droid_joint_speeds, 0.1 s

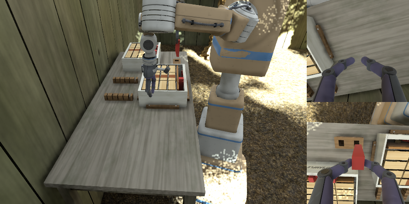R joints 112 48 -122 99 -71 11 33, 397 -379 247, 1 0 -100, -26 97 0, 19, tips 0 -18 145, 0 18 146. L joints 111 45 -120 119 -70 5 74, 340 306 237, 0 -1 -100, -6 100 -1, 13, tips 0 15 146, 0 -15 146. Torso joints 631. Base. Camera 50 1011 728, 30 -75 -58, -94 -34 -4

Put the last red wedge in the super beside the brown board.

[0.04, -0.23, 0.33, 0.61, -0.14, -0.01, 0.84, 0.97, 0.000, 0.000, 0.000, 0.000, 0.000, 0.000, 0.00, 0.00, 0.00, 0.00, 0.00, 0.00, 0.00, 0.90, 0.000, 0.000, 0.000, 0.000, 0.000, 0.000, 0.000, 0.000, 0.000, 0.00]
